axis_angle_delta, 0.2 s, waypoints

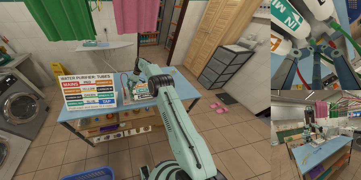R 642 115 98, -16 37 -91, -35 85 40, 1, tips 0 -5 147, 4 5 146, -11 10 147. Base. Head -12 46. Camera 48 193 686, 68 -14 -72, -20 -98 0

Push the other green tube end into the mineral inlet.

position: 0.0 0.2 -0.2; rotation: -0.93 0.33 0.15 0.8; gripper: 0.0; thumb: 0.0 1.1 -0.6; index: -1.0 -0.9 -0.6; middle: 1.5 -1.2 -0.7
base: 0.1 0.0 0.0
